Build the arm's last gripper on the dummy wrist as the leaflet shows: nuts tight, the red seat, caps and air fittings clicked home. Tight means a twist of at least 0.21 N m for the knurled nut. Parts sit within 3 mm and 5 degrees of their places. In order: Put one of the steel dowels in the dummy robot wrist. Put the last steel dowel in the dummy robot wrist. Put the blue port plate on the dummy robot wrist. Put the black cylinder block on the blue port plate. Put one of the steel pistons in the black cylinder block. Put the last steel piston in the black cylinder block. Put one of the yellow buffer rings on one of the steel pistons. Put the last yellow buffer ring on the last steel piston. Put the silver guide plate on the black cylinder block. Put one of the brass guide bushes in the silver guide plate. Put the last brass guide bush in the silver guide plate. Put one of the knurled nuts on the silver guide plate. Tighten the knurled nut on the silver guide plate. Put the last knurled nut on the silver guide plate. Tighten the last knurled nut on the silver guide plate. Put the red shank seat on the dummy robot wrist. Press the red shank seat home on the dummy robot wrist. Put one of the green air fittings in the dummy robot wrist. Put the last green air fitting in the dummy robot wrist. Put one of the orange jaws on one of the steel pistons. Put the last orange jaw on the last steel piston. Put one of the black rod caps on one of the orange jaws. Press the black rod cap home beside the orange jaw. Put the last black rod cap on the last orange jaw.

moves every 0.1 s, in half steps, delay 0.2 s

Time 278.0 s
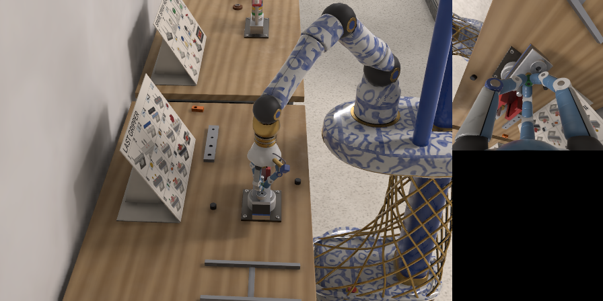C537 R523785593498600501400498492007t500490645i511507645m489506645e573686646

hold
R500520500
R500514500
R500510500
R500506502
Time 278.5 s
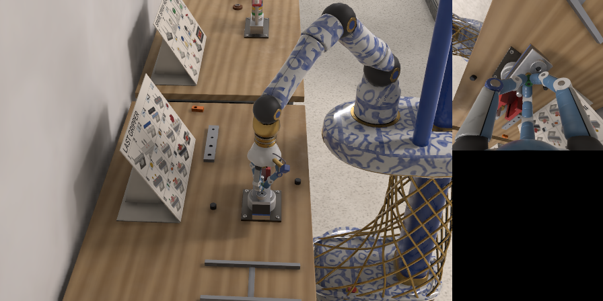C537 R523785593498600500400498492007t500491645i511507645m489506645e573686646

hold
R500506500
hold
hold
R500500500
R500496500
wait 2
R500502502
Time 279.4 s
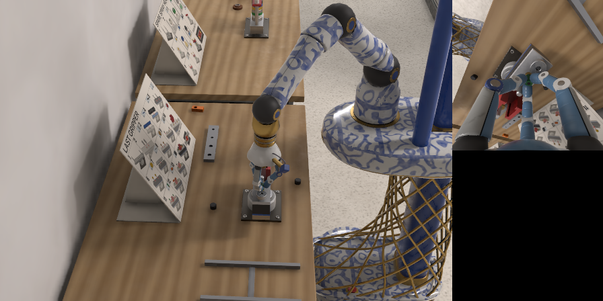C537 R523785593498600501400498492007t500490646i511507645m489506645e573686647

R500506500
R500506500
hold
hold
R500500500
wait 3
R500502500t500512494i484491491m515491491
R500504500t500502499i497498499m503498499
R500506500t500499500i501500500m499500500
Rt500499500i501501500m499501500
Rt500498499i502501500m499501499
Rt500498500i503502501m499501500
Ri504502501
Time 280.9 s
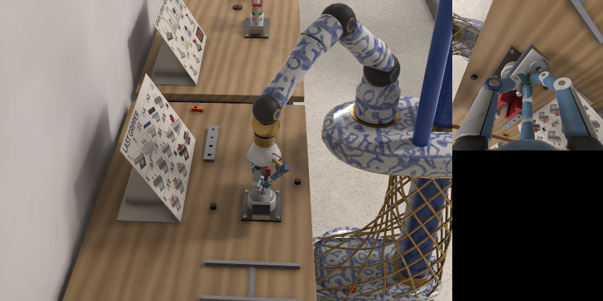C537 R523785593498600501400498492010t500488646i511507645m487507646e573686646

Rt500499500m499501500
Ri505502502
Ri505503503m500500499
Ri506503503
hold
Ri507503504
Ri507504504m500500501
hold
R500496500t500493500i513507504m496502500
R500478500t500487501i521511504m491506501
R499456504500496500500t500484501i526514503m487508501
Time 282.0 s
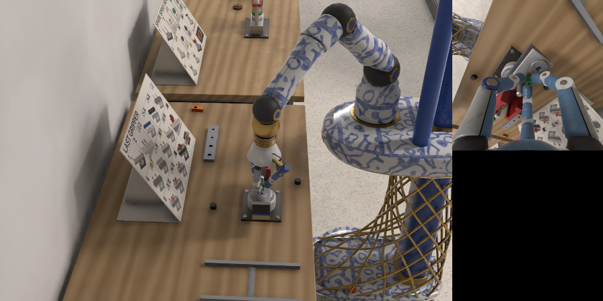C537 R523785593498600501400498492014t500486646i513508644m486508646e573686646

R496438516500488500500i510505500m490506501
R490438539500480500500i498499499
R478462571500474500500
R470490593500468498500i495497499
R466510601502466499500
